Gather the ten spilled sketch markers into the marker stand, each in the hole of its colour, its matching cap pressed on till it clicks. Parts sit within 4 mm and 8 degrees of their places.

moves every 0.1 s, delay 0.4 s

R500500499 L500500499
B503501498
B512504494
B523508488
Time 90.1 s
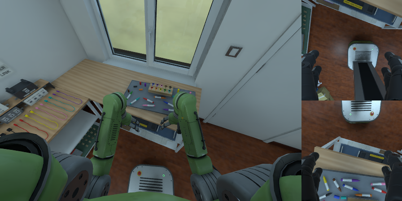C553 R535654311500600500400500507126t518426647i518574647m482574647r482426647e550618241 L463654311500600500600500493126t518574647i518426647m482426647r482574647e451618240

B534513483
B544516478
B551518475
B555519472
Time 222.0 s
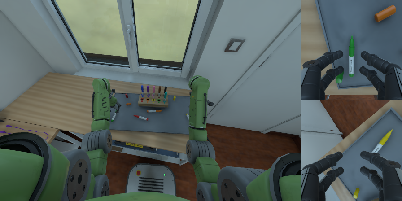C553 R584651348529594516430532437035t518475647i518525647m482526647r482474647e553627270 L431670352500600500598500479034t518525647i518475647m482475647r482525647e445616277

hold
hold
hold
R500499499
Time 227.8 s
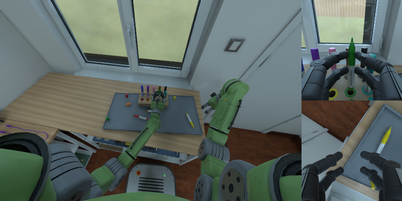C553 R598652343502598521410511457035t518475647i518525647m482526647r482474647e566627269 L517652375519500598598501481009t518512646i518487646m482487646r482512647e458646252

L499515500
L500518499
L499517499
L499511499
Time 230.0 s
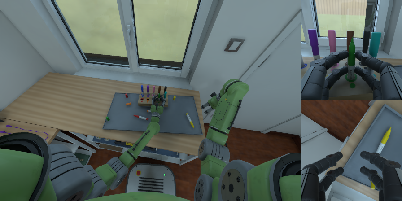C553 R598652343502598521410511457035t518475647i518525647m482526647r482474647e566627269 L516664375518500598598500482012t518514646i518486646m482485646r482513647e458648253

L482497478488485489500t500510500i500491500m500491500r500510500
L478500480482479485500
L476502483476475482500
L476502485473475482500m500498500
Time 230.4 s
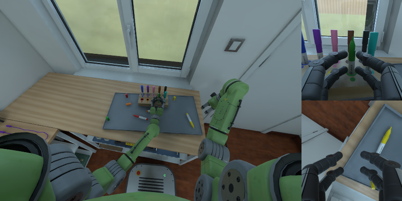C553 R598652343502598521410511457035t518475647i518525647m482526647r482474647e566627269 L514663369517502599599498484016t518516647i518483647m482484647r482516647e456649250

L476502486471476482500
L475501487469477482500
L475501487469478482500
L474500487469478482500
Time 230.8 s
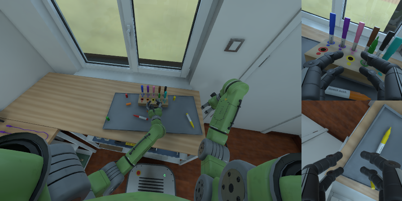C553 R598652343502598521410511457035t518475647i518525647m482526647r482474647e566627269 L504664362490530595595475518034t518525647i518475647m482476647r482525647e455646248

L473499486469478482500
L472500485469479481500
L471501485470480481500
L474501486473482482500
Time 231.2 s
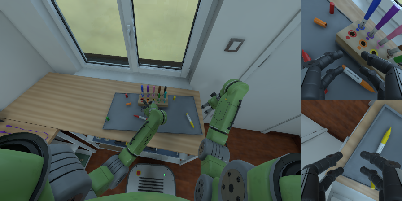C553 R598652343502598521410511457035t518475647i518525647m482526647r482474647e566627269 L494667355476571566575470559034t518525647i518475647m482475647r482525647e460641254

L478501488477484484500
L483503492484488489500
L488506494490492493500
L493504497495496497500
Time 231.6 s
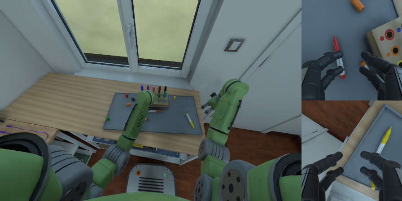C553 R598652343502598521410511457035t518475647i518525647m482526647r482474647e566627269 L483668347487596523547486587034t518525647i518475647m482475647r482525647e462634265

hold
hold
L500500499500500500500
L500502499t500497500i500503500m500503500r500496500
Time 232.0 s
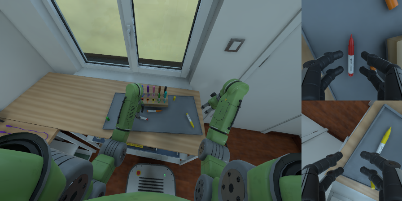C553 R598652343502598521410511457035t518475647i518525647m482526647r482474647e566627269 L477670343500600501532499595034t518525647i518475647m482475647r482525647e459630271

L499513499t500495500i500505500m500505500r500494500
L499524499m500505500
L499525499t500495500i500505500m500505500r500494500
L500518500t500495500i500505500m500505500r500494500
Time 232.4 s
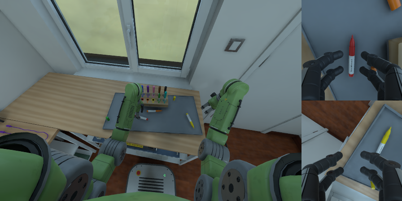C553 R598652343502598521410511457035t518475647i518525647m482526647r482474647e566627269 L477670343500600500532500595034t518525647i518475647m482475647r482525647e459630271

L500511499t500495500i500505500m500505500r500494500
L499505499t500495500i500505500m500505500r500494500
L499502499t500495500i500505500m500505500r500494499
Lt500495500i500505500m500505500r500494499
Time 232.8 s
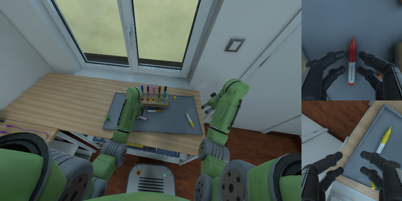C553 R598652343502598521410511457035t518475647i518525647m482526647r482474647e566627269 L477679343500600500532500595023t518519647i518480647m482480647r482518647e458633270

Lt500499500i500502500m500502500r500497499
Lt500494497i500511495m500511495r500489495
Lt500487494i500519491m500520491r500480491
Lt500483491i500525487m500525487r500474486
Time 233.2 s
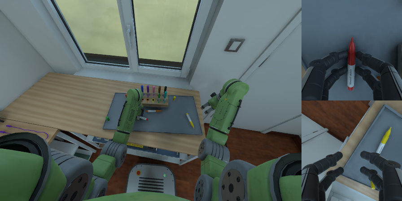C553 R598652343502598521410511457035t518475647i518525647m482526647r482474647e566627269 L477682343500600500531500595013t518514647i518485647m482485647r482514647e458635270

L499499499i500523488m500524488r500475487
L499494499i500523489
L500486500501501502500t500484493
L502479506505504509500
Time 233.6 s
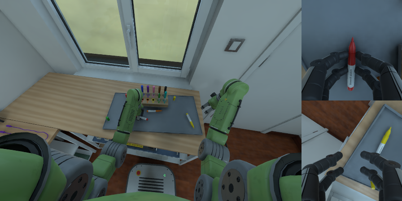C553 R598652343502598521410511457035t518475647i518525647m482526647r482474647e566627269 L477682343500600500531500595010t518513646i518487646m482486646r482513647e458635270

L505474514511507517500
L509472521517509524500
L510473525521511529500
L510474526522512531500
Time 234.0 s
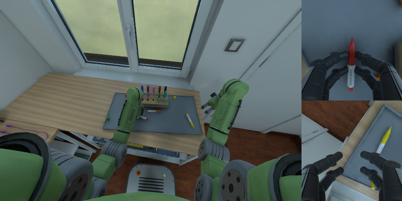C553 R598652343502598521410511457035t518475647i518525647m482526647r482474647e566627269 L477678344497600502533499594009t518512646i518487646m482487646r482512646e459634270

L509475525523512531500
L508476524523512530500
L507476523524513530500
L506480524524513530500
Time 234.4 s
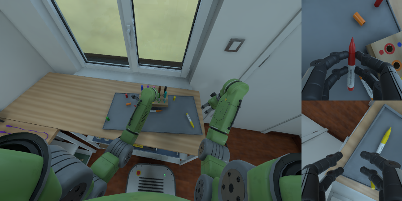C553 R598652343502598521410511457035t518475647i518525647m482526647r482474647e566627269 L479666354464589529548491587009t518513646i518487646m482487646r482512646e465631271

L505487523523513530500
L503493520521512527500
L501497515518511522500
L499501512513509516500
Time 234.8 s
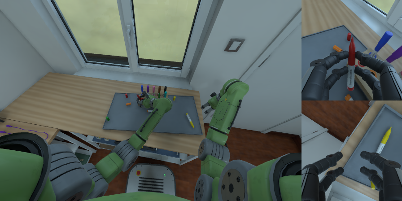C553 R598652343502598521410511457035t518475647i518525647m482526647r482474647e566627269 L482655366440551562567490573009t518513646i518487646m482487646r482512646e471634269

L496504509508506510500
L496504505504503505500
hold
hold
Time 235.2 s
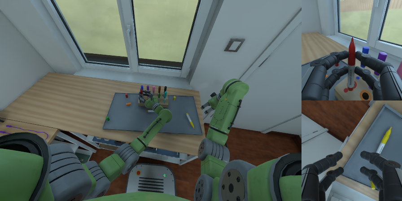C553 R598652343502598521410511457035t518475647i518525647m482526647r482474647e566627269 L484651375441508580580498559009t518513646i518487646m482487646r482512646e471639266

hold
hold
L498503500501500499500
L497507500502500498500
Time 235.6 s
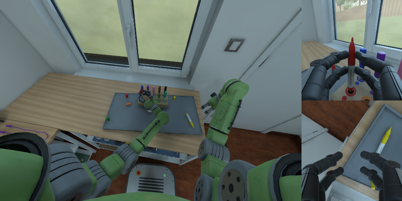C553 R598652343502598521410511457035t518475647i518525647m482526647r482474647e566627269 L483652377444500583583501556009t518513646i518487646m482487646r482512646e470640266

L498510500
L499512499
L499515499
L499518499
L499516499
